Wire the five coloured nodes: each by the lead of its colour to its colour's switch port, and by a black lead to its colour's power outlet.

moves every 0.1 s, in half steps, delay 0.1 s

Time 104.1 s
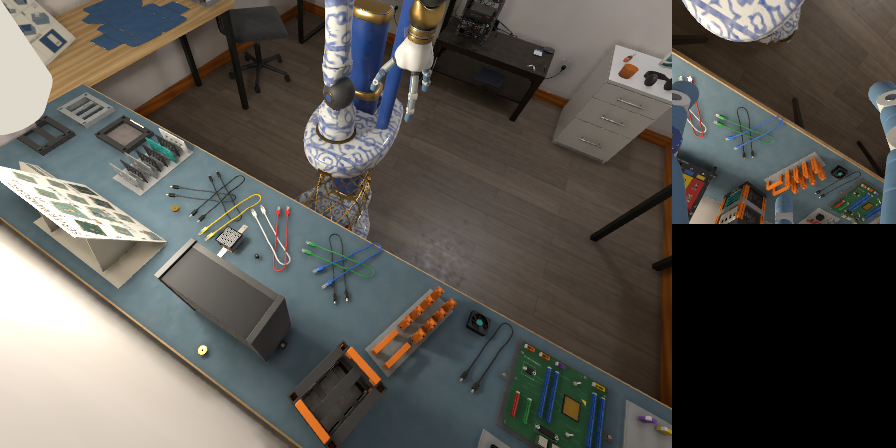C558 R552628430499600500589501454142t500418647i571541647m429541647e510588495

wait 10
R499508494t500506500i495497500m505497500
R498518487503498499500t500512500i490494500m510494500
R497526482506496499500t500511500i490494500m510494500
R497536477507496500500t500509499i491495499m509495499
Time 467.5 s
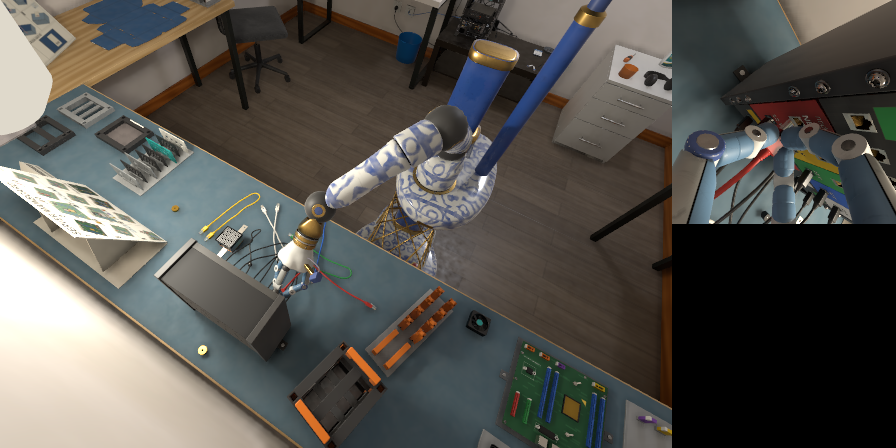C558 R477696319462573444408466518007t500486645i506503643m487507646e567615384

hold
hold
R499498502499498502500
R497496501498498503500
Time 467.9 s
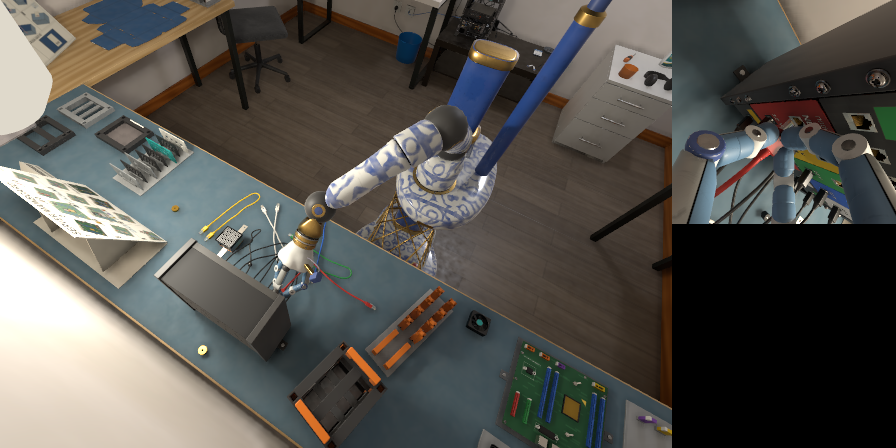C558 R477696319462573443408465517007t500486645i506503643m487507646e567615385

R497496501498498503500
hold
Rt499507496i499500500m509490494
hold
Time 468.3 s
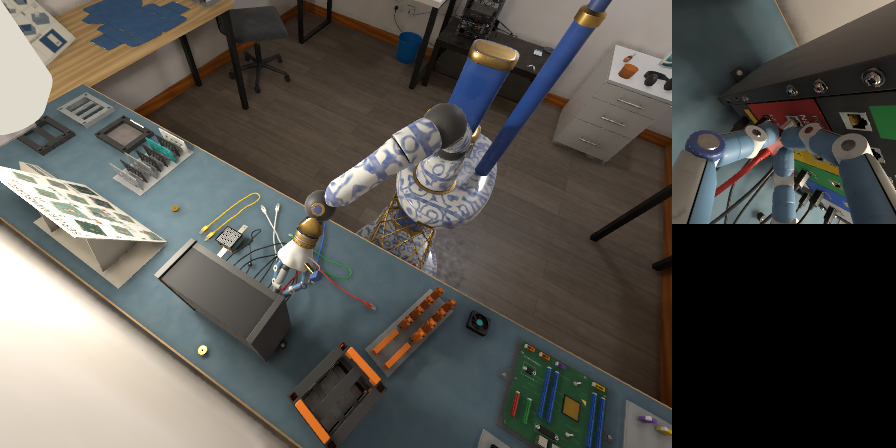C558 R476695319461572442408464517007t500486645i506503643m487507646e567615385

R500500500
hold
hold
R498500499503500499500
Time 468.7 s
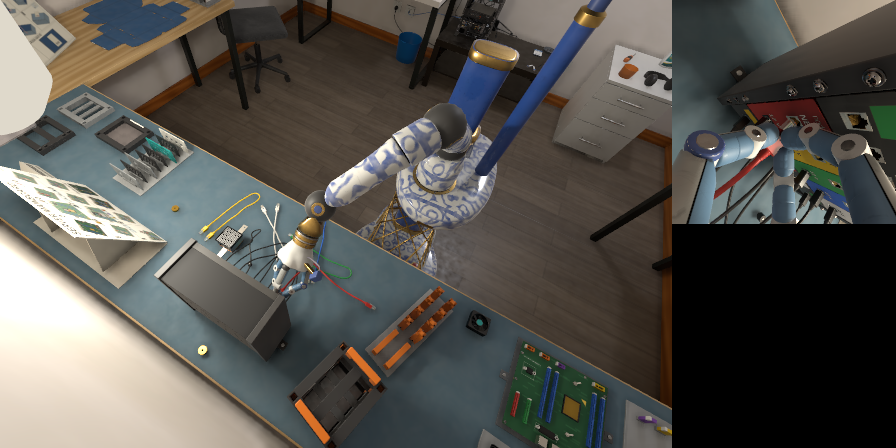C558 R476695319461572442408464517007t500486645i506503643m487507646e567615385

R498500496
R498500496503502499500
R498500496
R497500493t499508497i501500500
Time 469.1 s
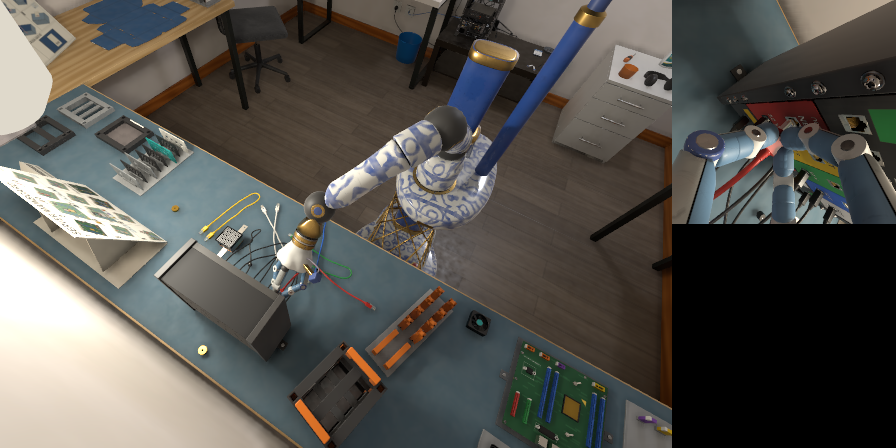C558 R476695319461573444408464517007t500486645i505503643m487507646e567616384

R496500491t499508496i501500500m510490493
R496500491t499509495i499499499m511489492
Rt499511495i497499499m513488491
Rt499511495i497498499
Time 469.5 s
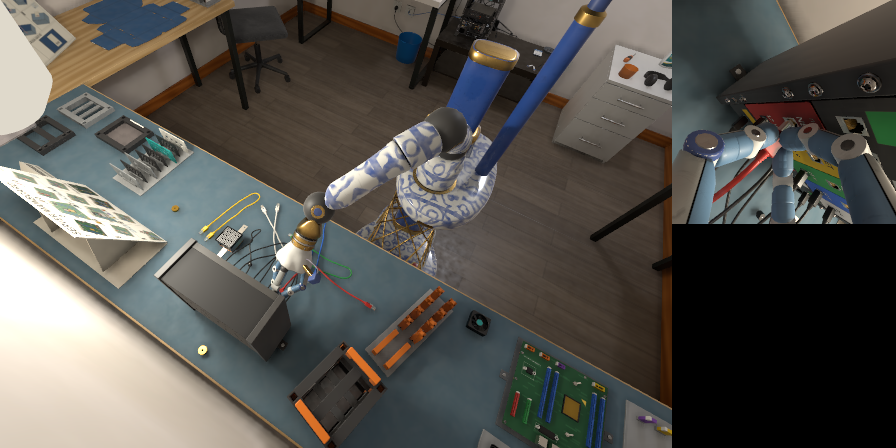C558 R476695318461573444408464517006t500486644i505502642m487506645e567616384

Rt499511495
Rt499511495
R503502499t499511495i498499499m512489492
R506502506t499511495
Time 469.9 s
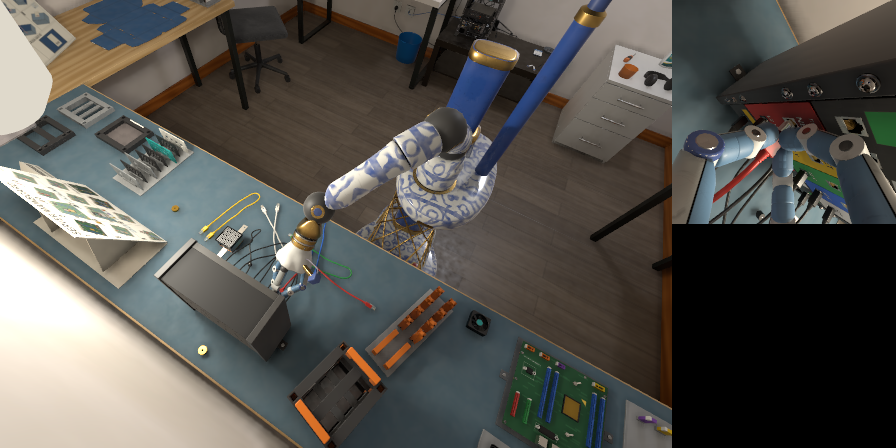C558 R476695319461573444408464517006t500486645i505502643m487506645e567616384

R505500508t499511494m513488491
Rt499507497i502501501m509490494
R502500501t499507497
Rt499508497
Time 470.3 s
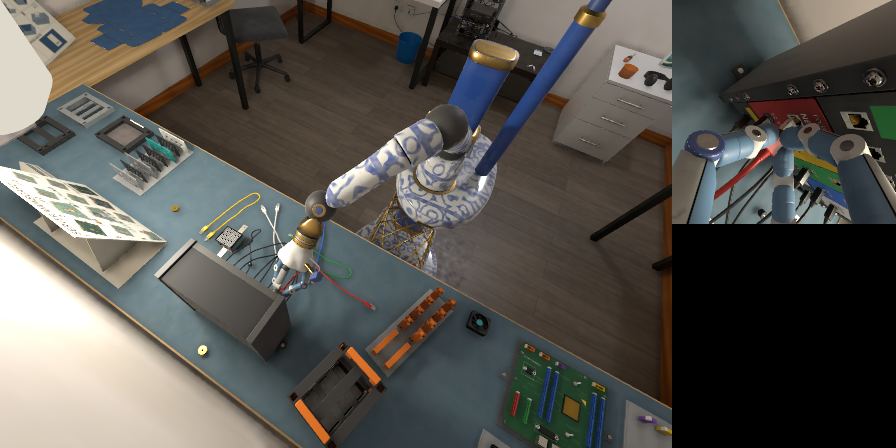C558 R477695319461573444408464517007t500486645i506503643m487507646e567615385

Rt499508496
hold
hold
R499498497503500502500
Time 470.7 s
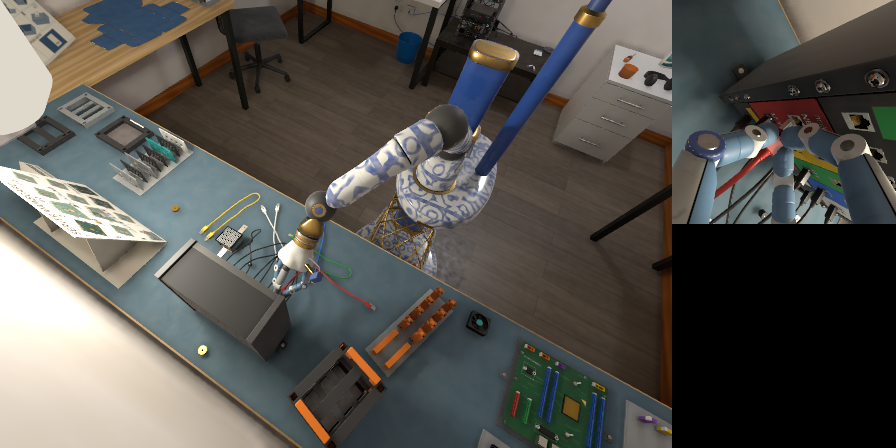C558 R477695319461573444408464517007t500486645i506503643m487507646e567615385

R499494497509500505500
R502494497509500505500
R500496500505500503500
hold
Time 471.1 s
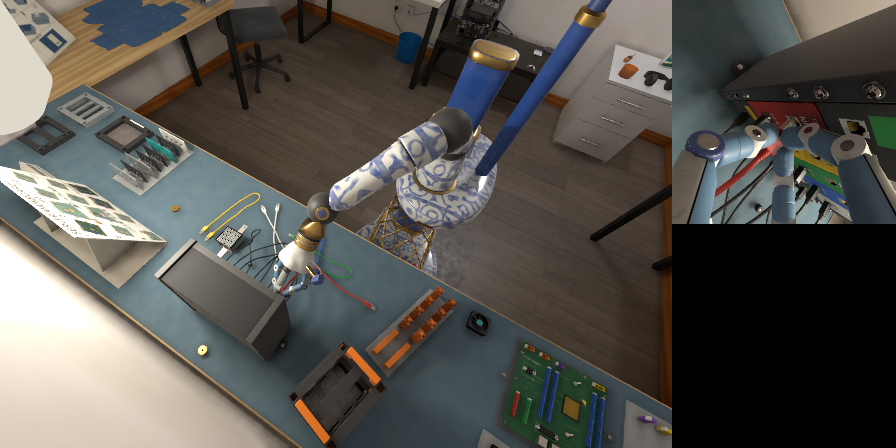C558 R477695319459575447409461515007t500486645i506503643m487507646e570615383

hold
R500500500499500497500
R499500497498500496500
R498500496498500496500
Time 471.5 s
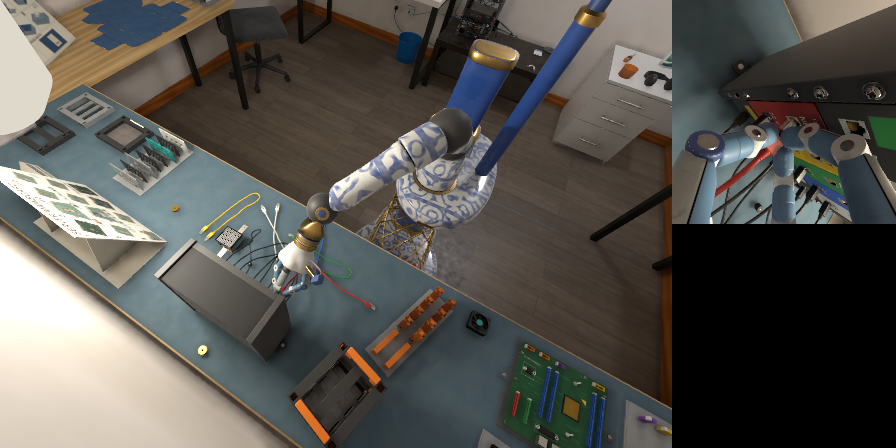C558 R476695319460575447409462515007t500486645i506503643m487507646e569616383

R498498496
R497498493
R497500493t499508496i502500501
R498500496
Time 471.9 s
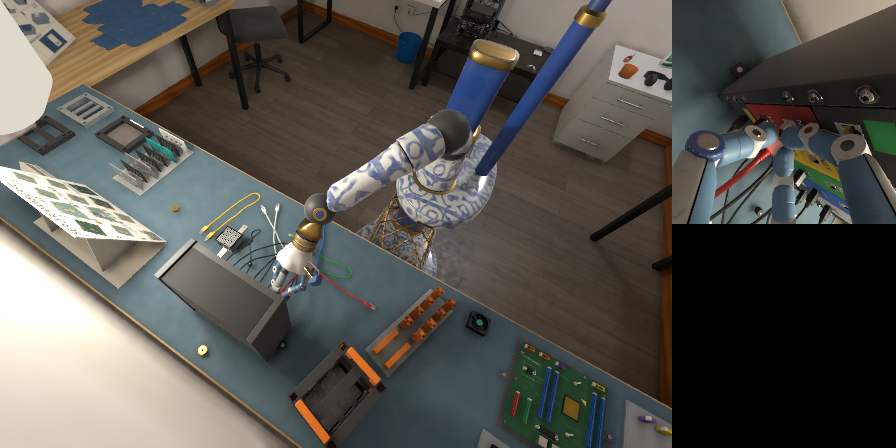C558 R476695318461575447408463515007t500486645i505503643m487507646e568616382

Rt499509495m510490493
Rt499510495i500499500m511489492
Rt499511494i499498499m513488491
Rt499512494i498498499
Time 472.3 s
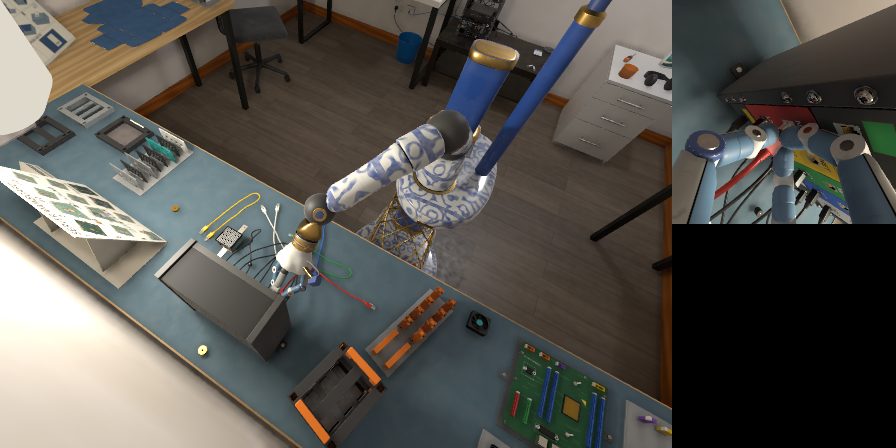C558 R476695318461575447408463516007t500487645i505502643m487507645e568617382

R496500495t499512494
R495500492t499511494m514487490
R495500492t499511494i499499499
R495502492t499510495m513488491
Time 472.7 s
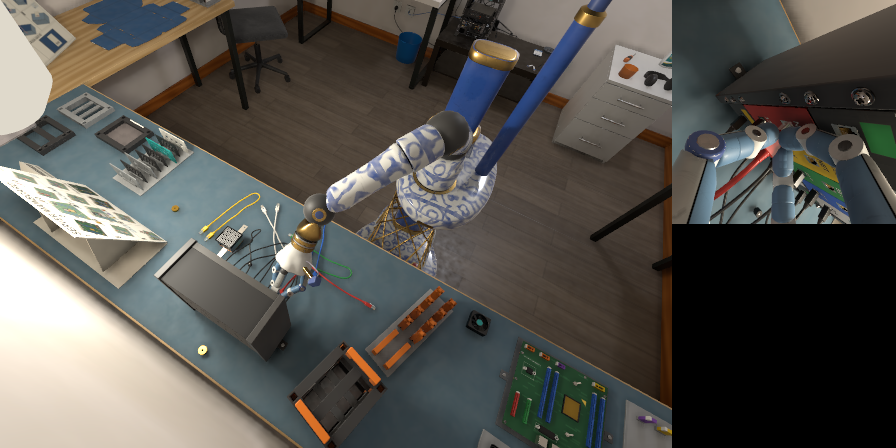C558 R476694318461575447408463515006t500486645i504501643m487506645e568617382

R495502492t499511495i501500500
Rt499511494m514488490
Rt499512494
Rt499511494
Rt499511494m513489491
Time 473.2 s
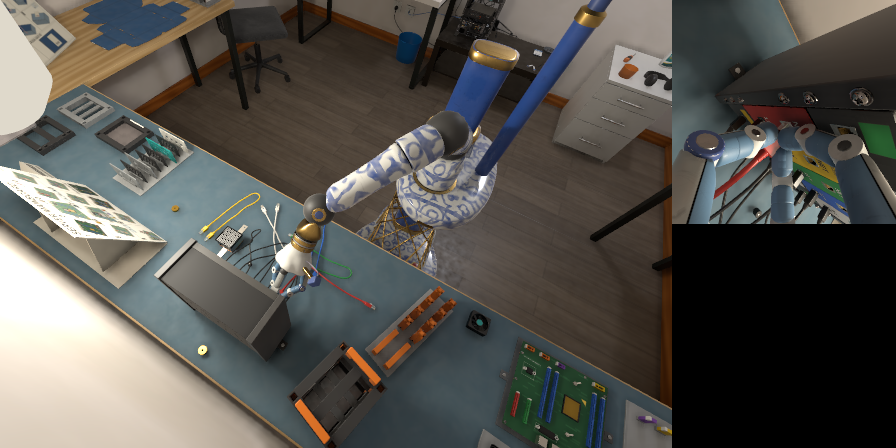C558 R475694317461575446408463516006t500486645i504501643m487505645e568617382

R498500492t499511494
R500498493t499512494
R498498492t499512494i502501500m514488491
R496498491t499512494m513488491
R496498488t499512494
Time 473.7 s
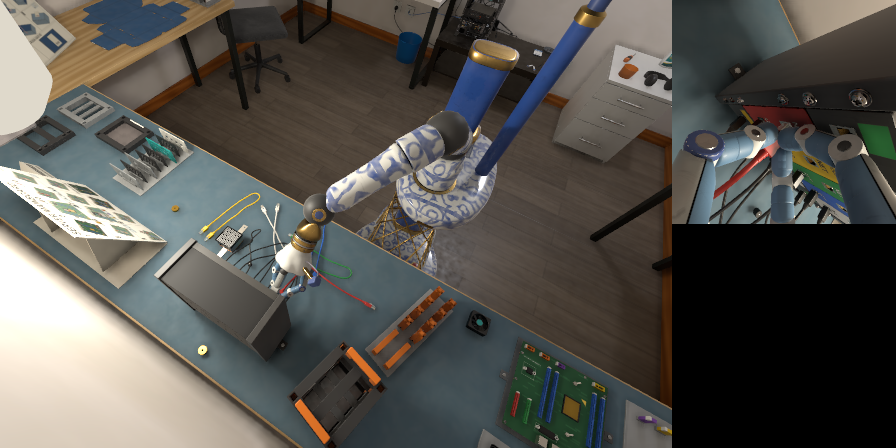C558 R475694317461575446408463516006t500486645i504501643m487505645e568617382

R494498487t499511495m513489492
Rt499511495i503501501
R494500487t500510495i494498495m516494492
hold
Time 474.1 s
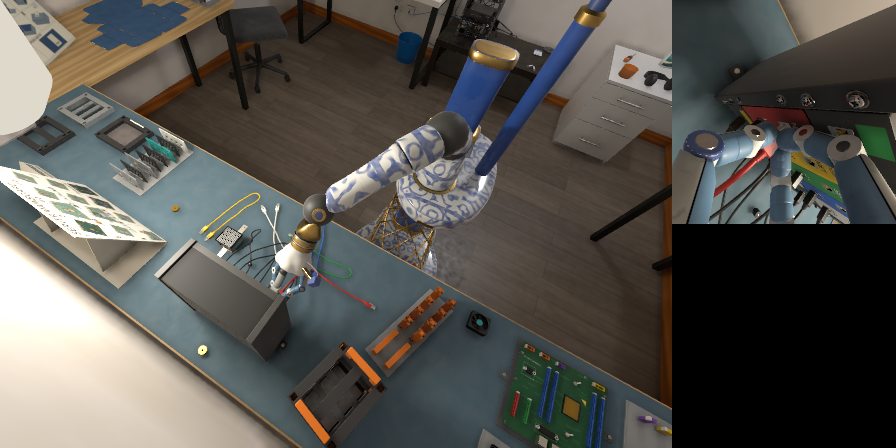C558 R475694317461575446408463516005t500486645i502500642m486505645e568617382

hold
hold
Rt500509497
hold
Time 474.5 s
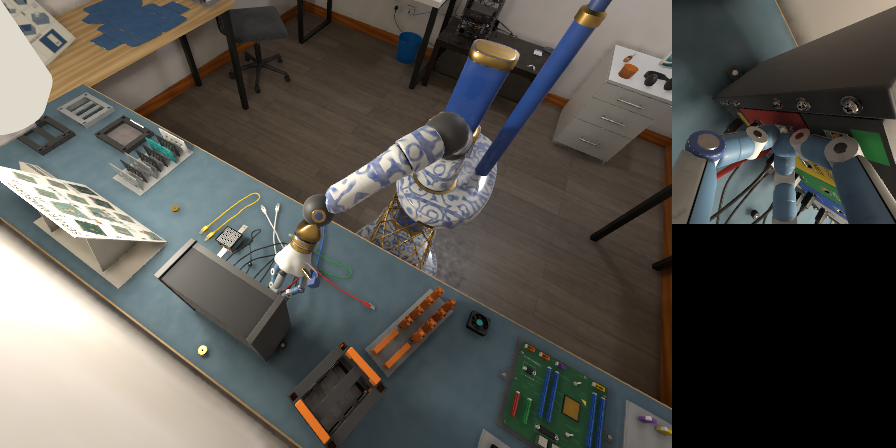C558 R475694316461575446408463516001t500488644i499498639m491506644e568617381

Rt500509496i498500499
Rt500509496i498499499m512492493
hold
Rt500510495i497499498m513492492
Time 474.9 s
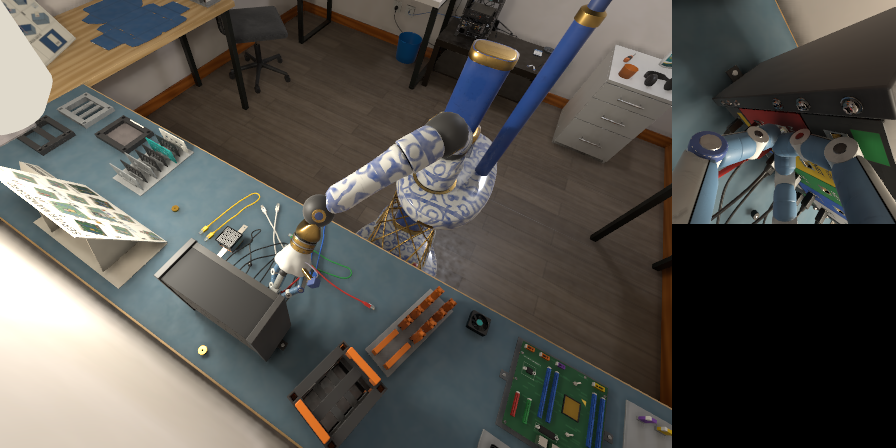C558 R475694316461574446408463516000t500488645i499499640m491506645e568617381

Rt500507497i501501500m509494495
Rt500500501i509506505m500499500
hold
Ri508506505
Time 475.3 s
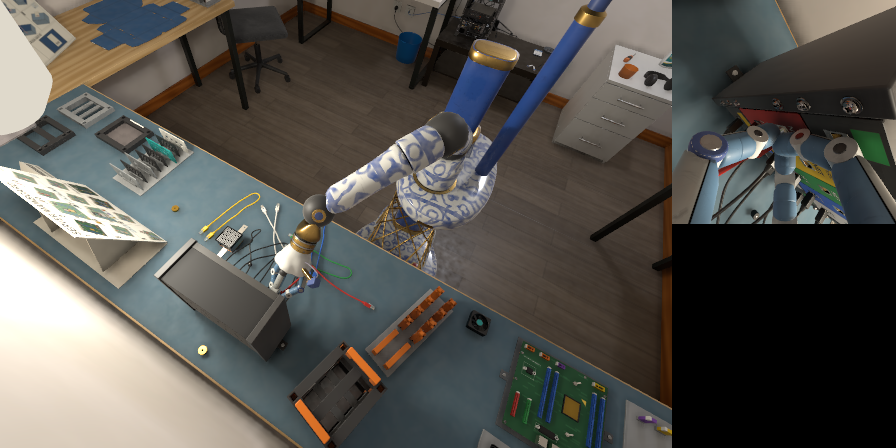C558 R475694316461574446408463516002t500487646i499499640m490507646e568617381

Rt500502499m502498499
hold
Rm503497499
hold
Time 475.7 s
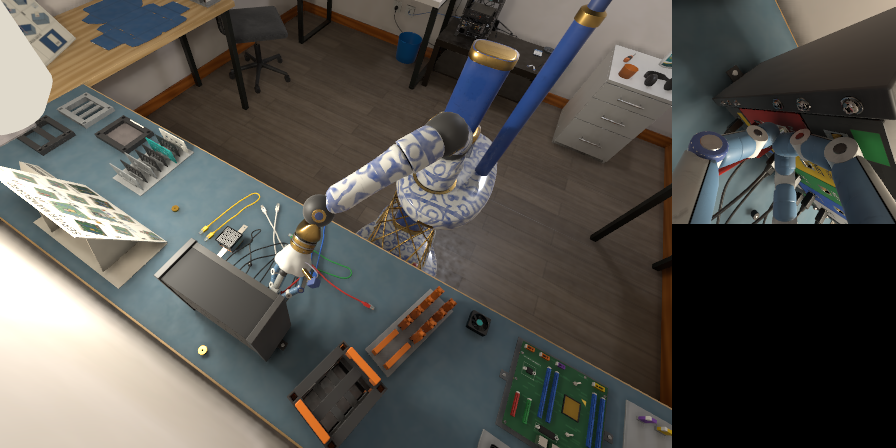C558 R475694316461574446408463516002t500487646i499499640m489507646e568617381

hold
hold
hold
Ri507505504
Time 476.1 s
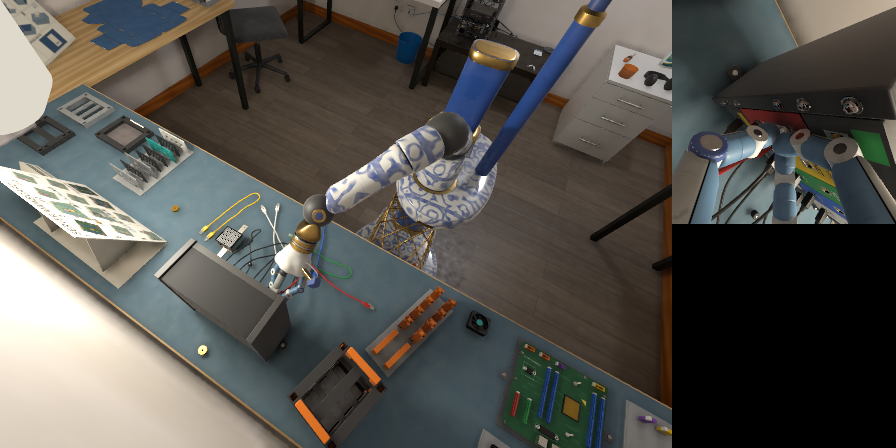C558 R475694316461574446408463516002t500487646i499499640m490507646e568617381

Rt500503499
hold
hold
R503504499
R513506506501498498500e509494501
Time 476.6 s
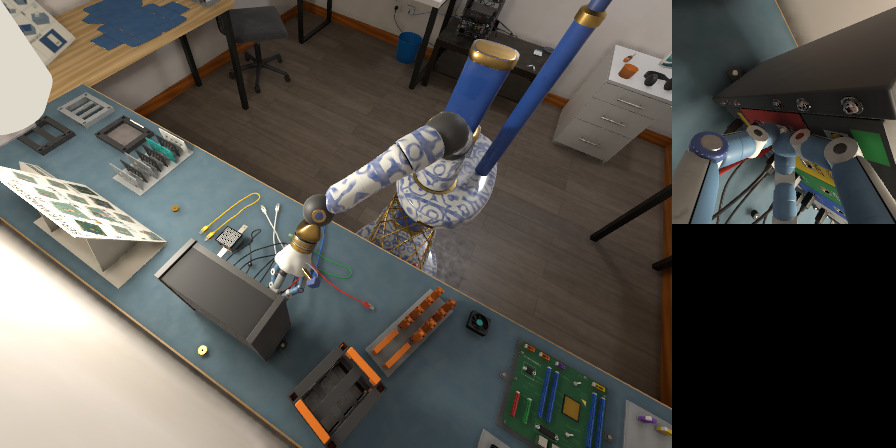C558 R475694317461574446408463516001t500488646i499500640m490507646e568617382

R516506508500496500500i507504504
R513504506t500504498i501500501m507495496
Rt500508496i493495496m512493493
Rt500497502i505503503m498501502
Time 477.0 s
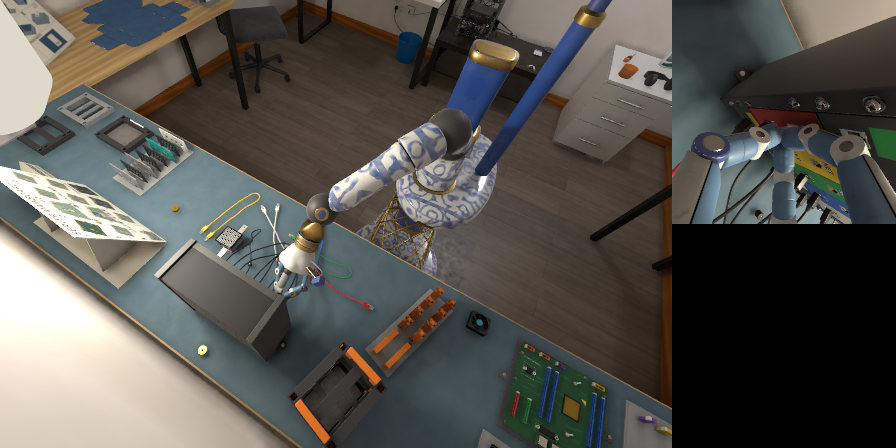C558 R478695317461574445408463514000t500491645i505502643m493504644e569616383

Rt500499501i502501502m500501501
Rt500498502i505503503m498502502
Ri503502501
hold
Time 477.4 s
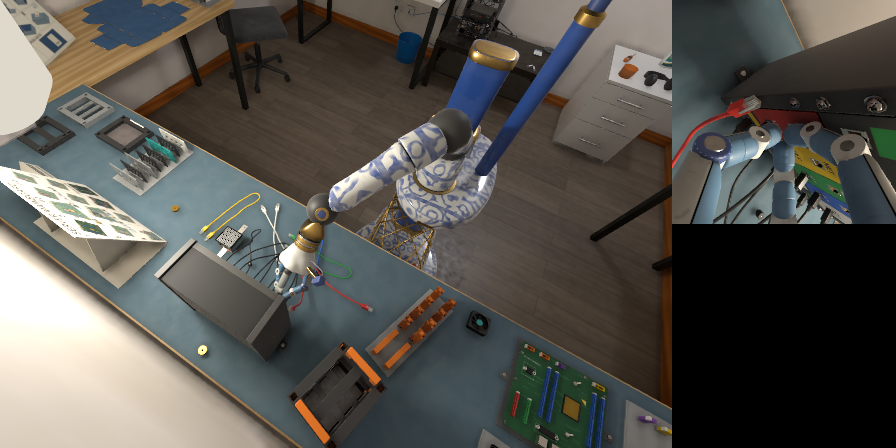C558 R478695317462574445408463514006t500488647i509505646m491505646e569616382

hold
hold
Ri501501501
hold
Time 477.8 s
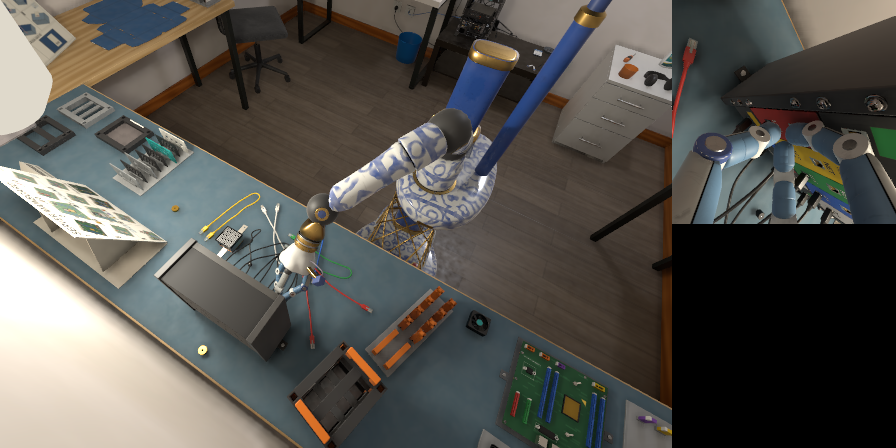C558 R478695318462574445408463514007t500488647i509505646m491505647e569616383

hold
Ri501501501
Rt500496500i505504501m496502500
R500498500t500491500i511507501m492505500
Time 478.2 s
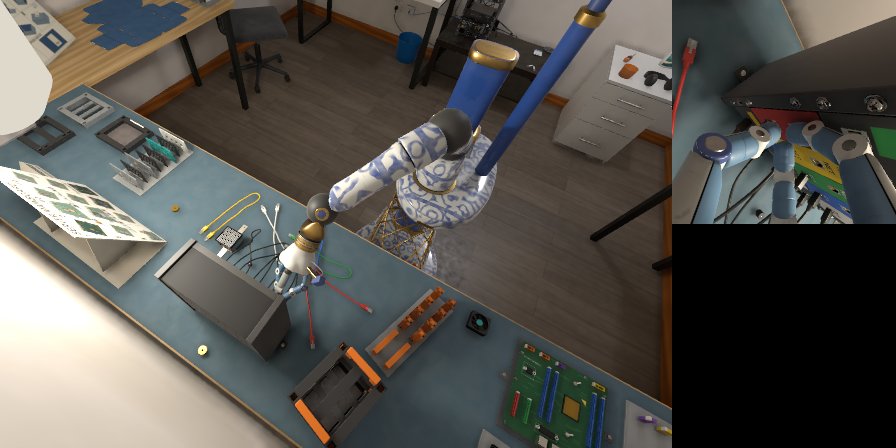C558 R478695318462574445408463514008t500487647i510505647m490506647e569616383

R502494504i512508500
R506484509i513508501m495503500
R513474517i512507502
R522458530i509505502
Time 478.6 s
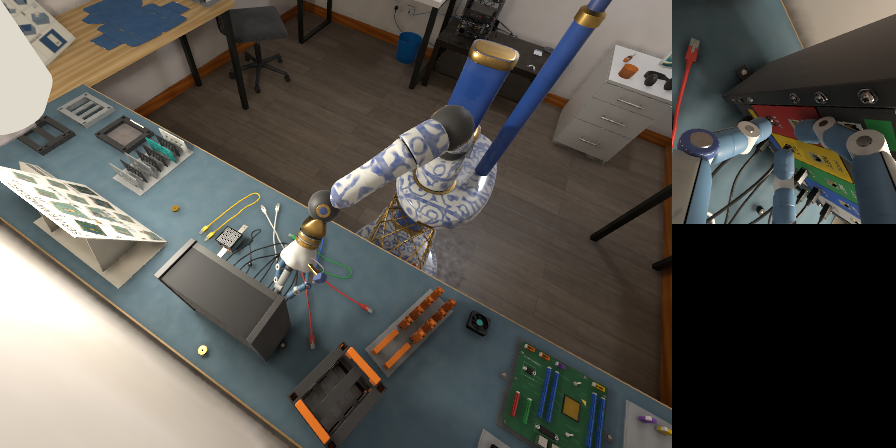C558 R479692320461574445408463514027t500479647i520512646m483510647e571613385

R536454545500496500500i501500501
R555462559497486501500i496497500
R564492560494474501500i495497500
R564540541491458499500e483480546
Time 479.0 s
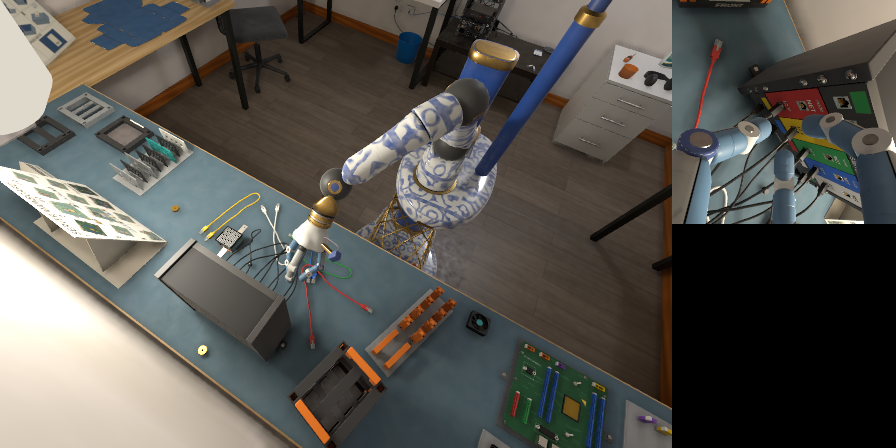C558 R490685330466572440408462507027t500479647i520512647m483510647e576602397

R553576509488448500500i498499500
R530594467487448499500
R510594438488452497500
R499592425489460498500
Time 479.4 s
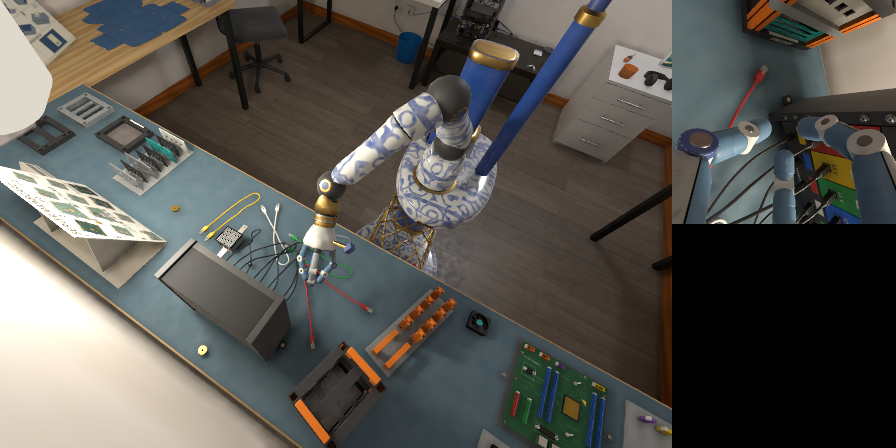C558 R498702325490567426411461477026t500479647i518511647m483510647e563610394

R495584424491468499500
R494576433494478499500
R494570445495486497500
R498562457497492498500
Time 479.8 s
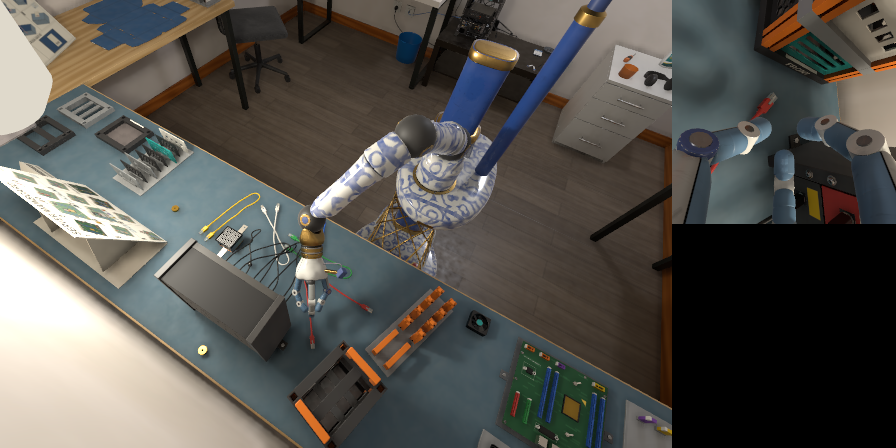C558 R497718311505564423415461463026t500479647i518511647m483510647e552628386

R500550469497496501500
R501536479
R500522488
R500510493
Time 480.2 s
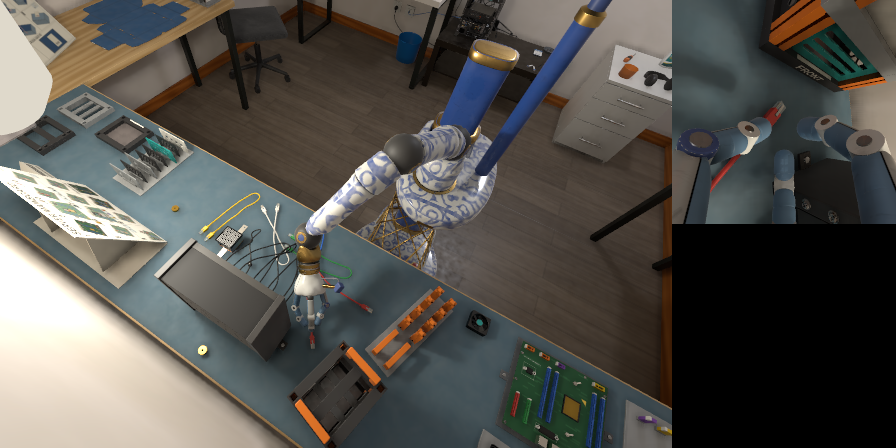C558 R497726306506563422416461462026t500479647i518511647m483510647e549635383

hold
hold
hold
R501504494500498500500
R502510485500496500500
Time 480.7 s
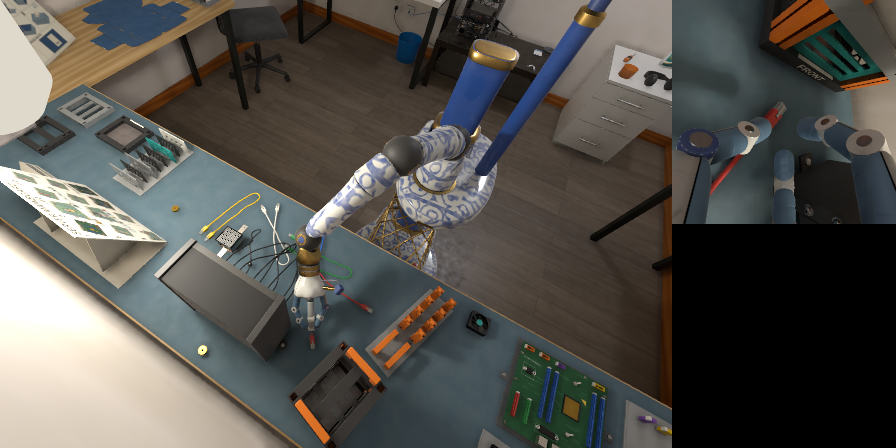C558 R497727305506563422416461462026t500479647i518511647m483510647e549636382

R503518476500496500500
R505522473500496500500
R506524475
R502526482500498500500
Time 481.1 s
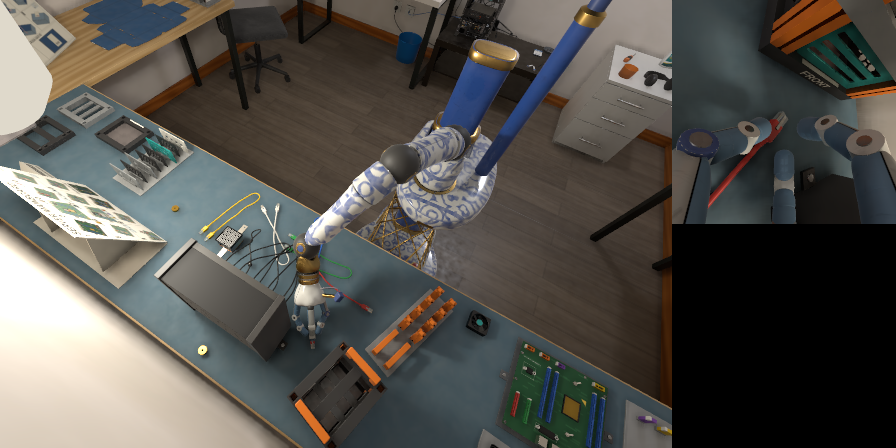C558 R498731300509563423418461459026t500479647i518511647m483510647e548642380

R499522490
R500518496
hold
R500506500t500499500
